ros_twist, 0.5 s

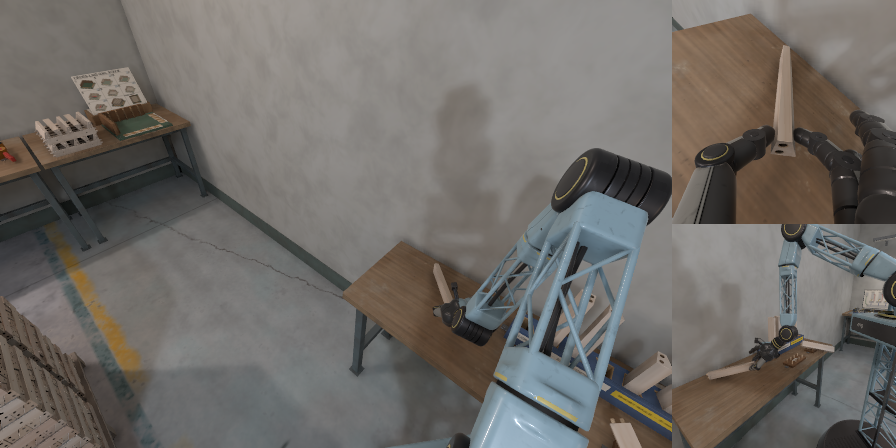R 620 -302 94, 67 -27 -69, -16 -96 21, 22, tips 0 -23 176, 30 94 176, 0 21 178, -30 98 175. Base. Camera 25 192 1020, 76 -10 -64, -13 -99 0

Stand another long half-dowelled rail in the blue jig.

twist: {linear: {x: 0.033, y: -0.011, z: 0.138}, angular: {x: 0.13, y: 0.61, z: 0.00}}
gripper: {position: 0.007}
thumb: {thumb_x: 0.000, thumb_y: 0.000, thumb_z: 0.000}
index: {index_x: 0.000, index_y: 0.000, index_z: 0.000}
middle: {middle_x: 0.000, middle_y: 0.000, middle_z: 0.000}
ring: {ring_x: 0.000, ring_y: 0.000, ring_z: 0.000}
cmd_vel: {linear: {x: 0.000, y: 0.000}, angular: {z: 0.000}}
